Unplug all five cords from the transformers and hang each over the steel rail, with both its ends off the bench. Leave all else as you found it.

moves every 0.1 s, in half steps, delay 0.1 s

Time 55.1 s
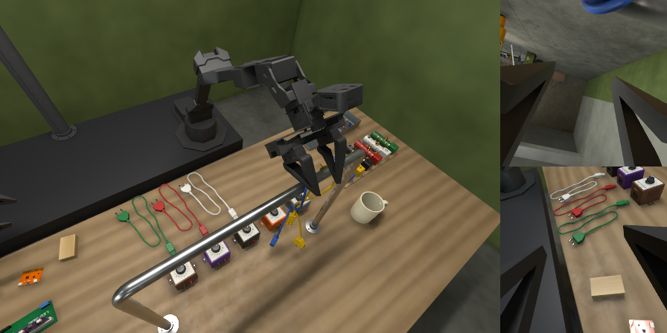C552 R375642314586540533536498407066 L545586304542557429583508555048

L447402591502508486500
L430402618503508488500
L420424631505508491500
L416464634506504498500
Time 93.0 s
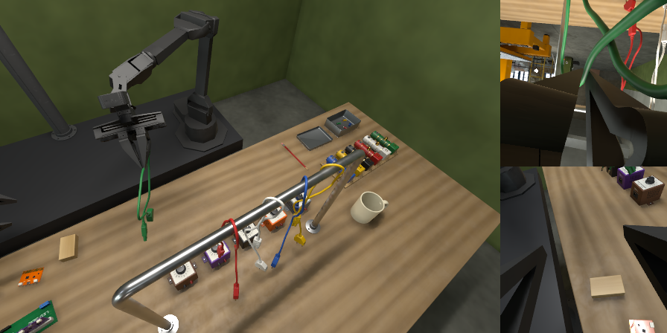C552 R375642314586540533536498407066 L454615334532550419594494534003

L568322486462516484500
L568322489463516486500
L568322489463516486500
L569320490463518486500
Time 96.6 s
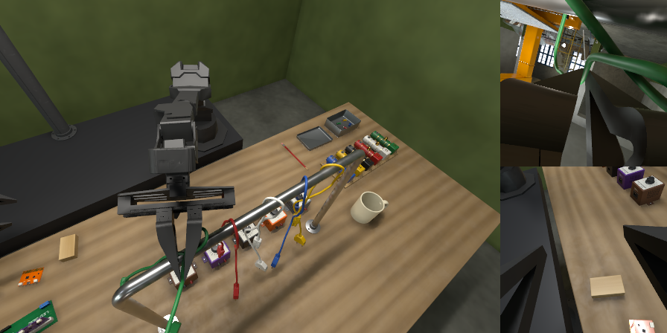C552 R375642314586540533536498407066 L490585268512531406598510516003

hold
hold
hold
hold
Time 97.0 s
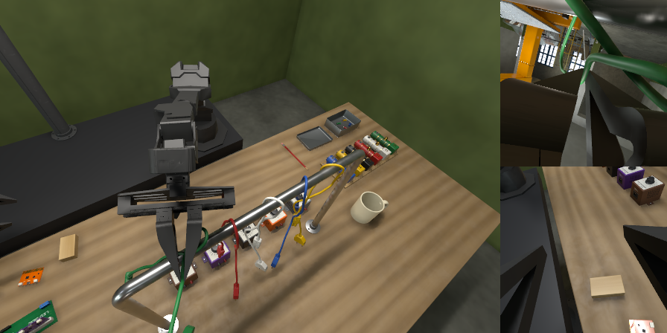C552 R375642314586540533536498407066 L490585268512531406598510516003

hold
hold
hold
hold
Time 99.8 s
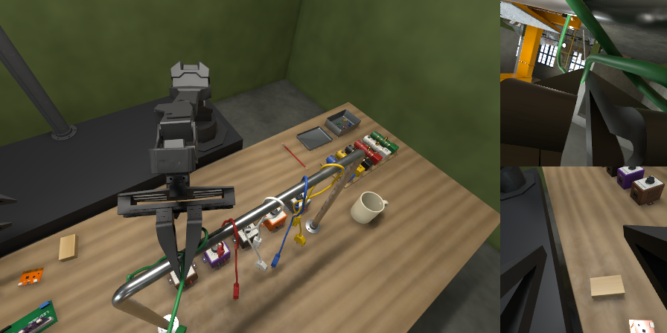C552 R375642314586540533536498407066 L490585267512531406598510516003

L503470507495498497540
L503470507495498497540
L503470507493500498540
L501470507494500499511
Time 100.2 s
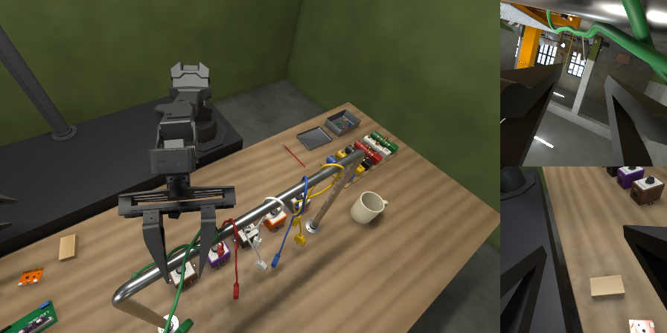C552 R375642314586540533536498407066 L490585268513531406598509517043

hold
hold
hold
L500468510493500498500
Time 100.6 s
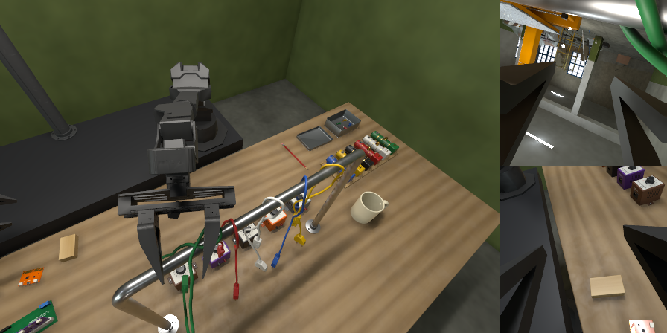C552 R375642314586540533536498407066 L490585268513532406598510517048

L495456519493502495500
L488440536495504491500
L471416567500508487500
L458392601506510485500
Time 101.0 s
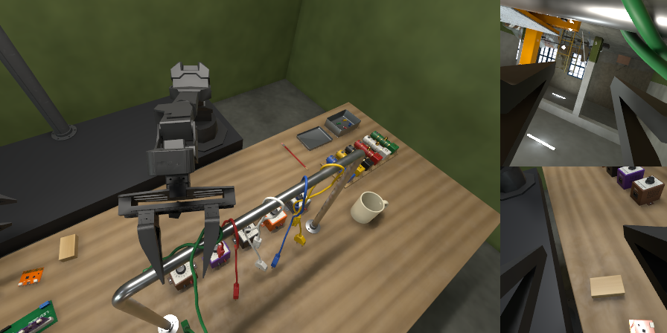C552 R375642314586540533536498407066 L490586268513533406598507516048

L450392630517512489500
L452414644528510493500
L458452652537508498500
L465484654542504502500
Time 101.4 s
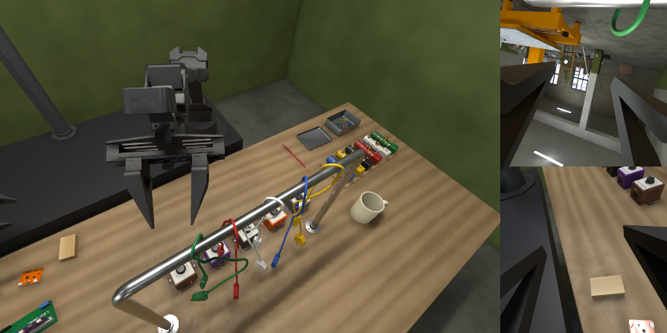C552 R375642314586540533536498407066 L484577287510547413599500511048

L472512653541502503500
L477534650538502503500
L483554645534500504500
L485570638531500503500
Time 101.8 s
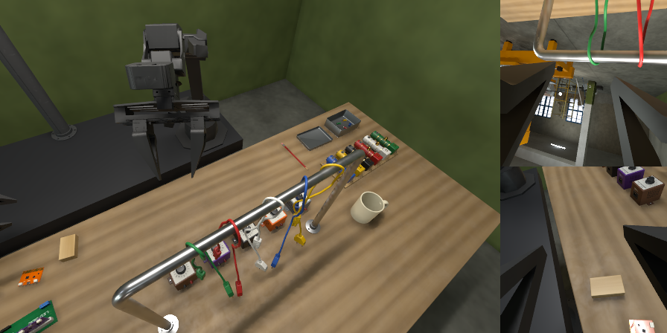C552 R375642314586540533536498407066 L481584308508568427599500510048

L488578632528500503500
L491578626525498503500
L494564607520498502500
L496546585514498502500
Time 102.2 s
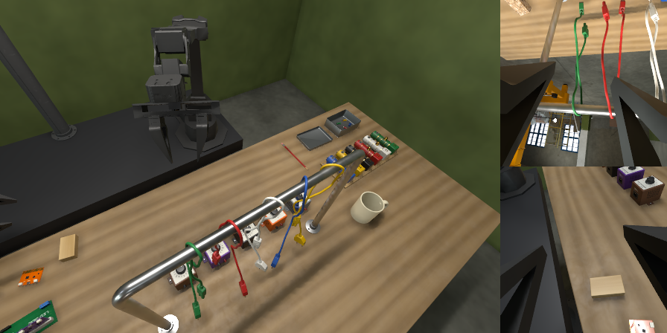C552 R375642314586540533536498407066 L479597325507578438599499510048

L500522554507498502500
L502504532
hold
hold
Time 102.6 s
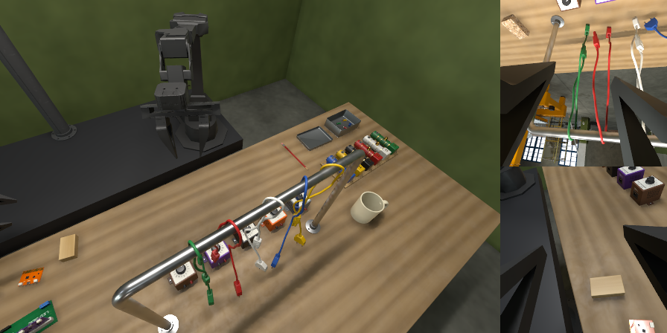C552 R375642314586540533536498407066 L478604332506583444599500510048

hold
hold
hold
hold
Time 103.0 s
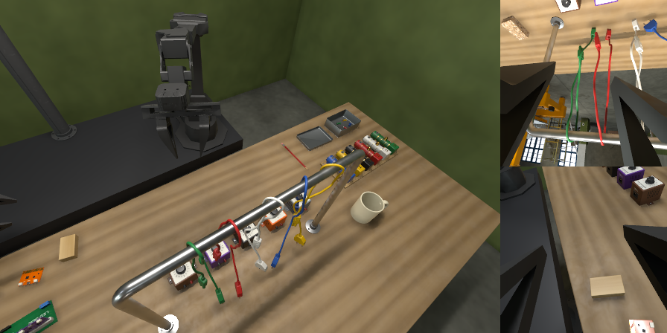C552 R375642314586540533536498407066 L478604333506583444599500510048

hold
hold
hold
hold
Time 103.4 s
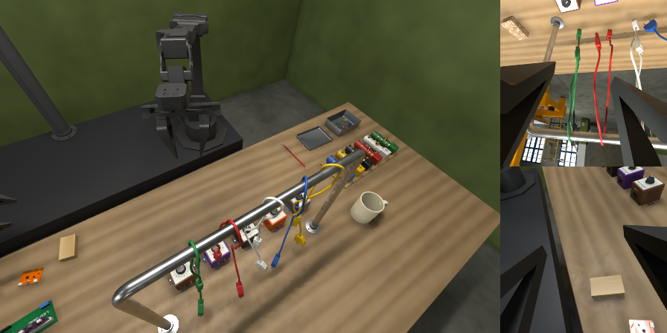C552 R375642314586540533536498407066 L478604333506583444599500510048

hold
hold
hold
hold
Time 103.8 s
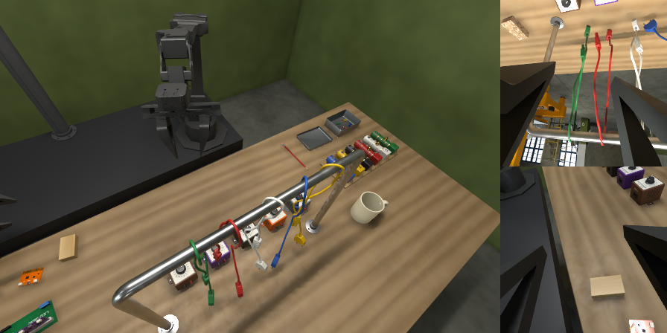C552 R375642314586540533536498407066 L478604333506583444599500510048

hold
hold
hold
hold
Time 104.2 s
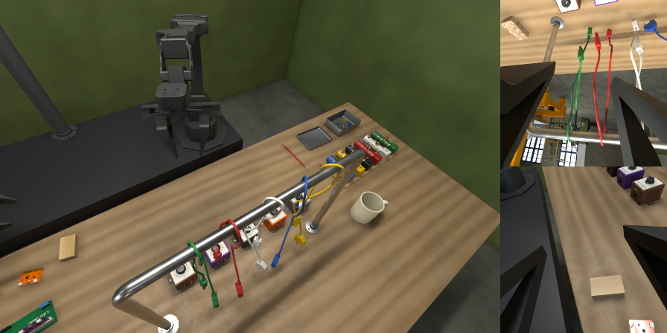C552 R375642314586540533536498407066 L478604333506583444599500510048

hold
hold
hold
hold
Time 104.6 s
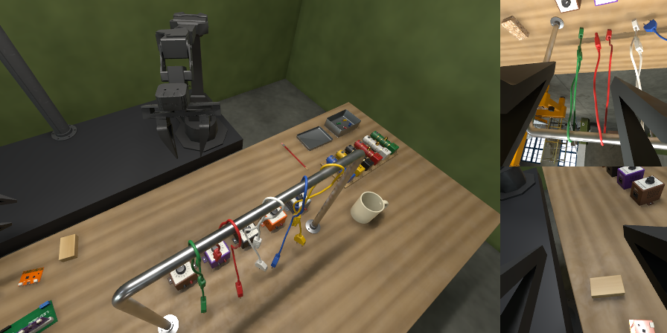C552 R375642314586540533536498407066 L478604333506583444599500510048

hold
hold
hold
hold
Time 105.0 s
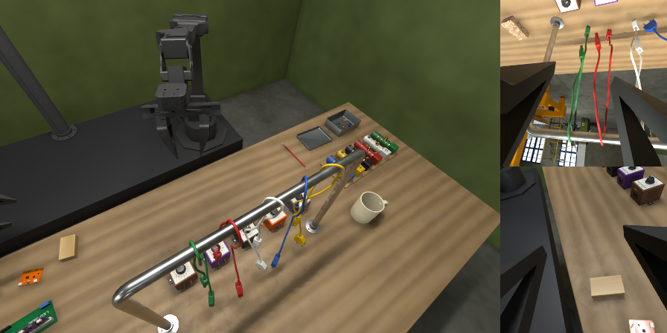C552 R375642314586540533536498407066 L478604333506583444599500510048

hold
hold
hold
hold
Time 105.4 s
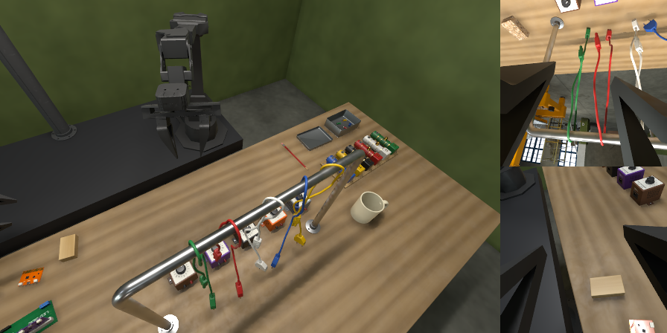C552 R375642314586540533536498407066 L478604333506583444599500510048

hold
hold
hold
hold
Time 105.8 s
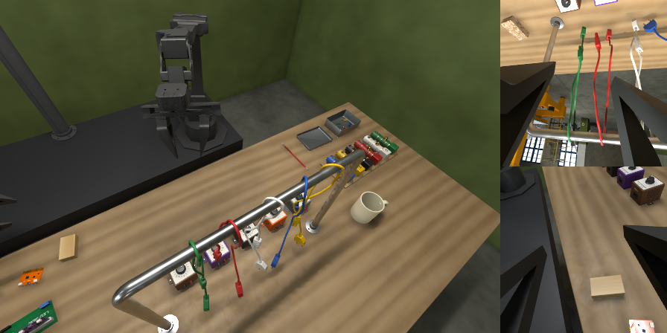C552 R375642314586540533536498407066 L478604333506583444599500510048

hold
hold
hold
hold
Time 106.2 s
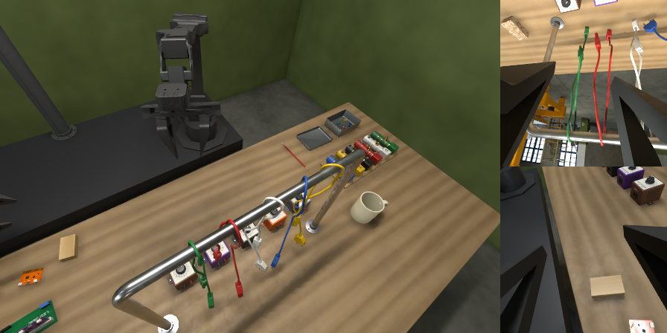C552 R375642314586540533536498407066 L479604333506583444599500510048

hold
hold
hold
hold
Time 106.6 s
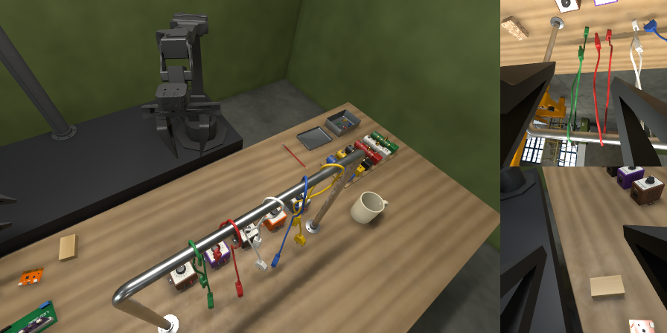C552 R375642314586540533536498407066 L479604333506583444599500510048

hold
hold
hold
hold
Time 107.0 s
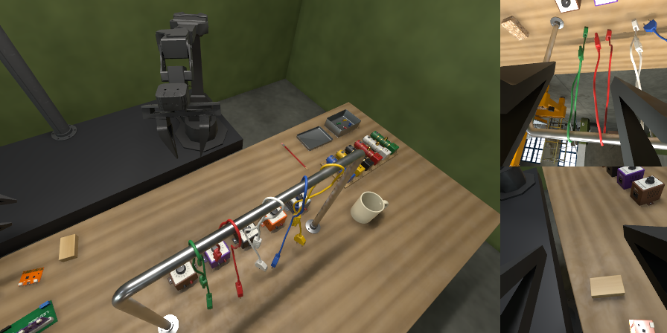C552 R375642314586540533536498407066 L479604333506583444599500510048

hold
hold
hold
hold
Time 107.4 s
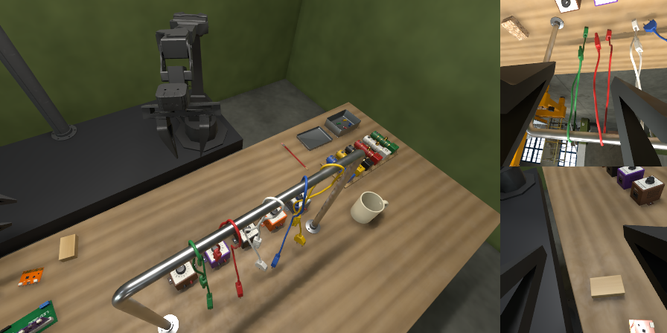C552 R375642314586540533536498407066 L479604333506583444599500510048

hold
hold
hold
hold
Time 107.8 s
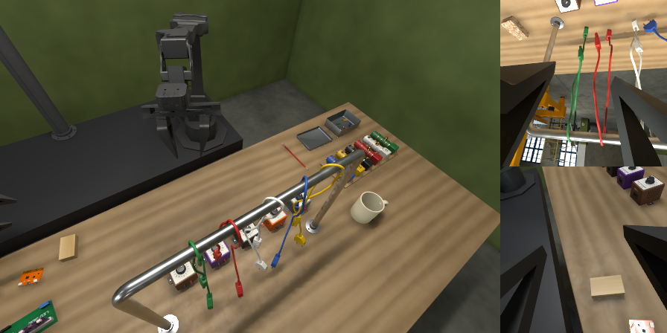C552 R375642314586540533536498407066 L479604333506583444599500510048

done
